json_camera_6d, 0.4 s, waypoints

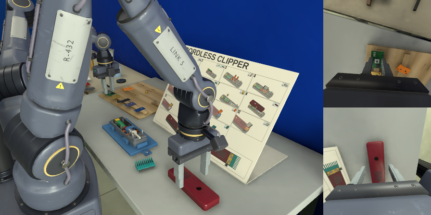R 75 167 628, 3 90 44, -83 27 -49, 68. L -241 -80 1170, 3 90 44, 72 -33 62, 26. Base. Camera 469, -3 -90 -44
{"right": {"position": [0.075, 0.167, 0.628], "rotation": [0.554, 0.350, -0.756, -0.832, 0.265, -0.487], "gripper": 0.068}, "left": {"position": [-0.241, -0.080, 1.170], "rotation": [-0.696, -0.301, 0.652, 0.718, -0.325, 0.616], "gripper": 0.026}, "base": [0.000, 0.000, 0.000]}

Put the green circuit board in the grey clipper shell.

{"right": {"position": [0.075, 0.167, 0.628], "rotation": [0.554, 0.351, -0.755, -0.832, 0.265, -0.487], "gripper": 0.068}, "left": {"position": [-0.242, -0.079, 1.170], "rotation": [-0.697, -0.302, 0.651, 0.717, -0.327, 0.616], "gripper": 0.008}, "base": [0.000, 0.000, 0.000]}
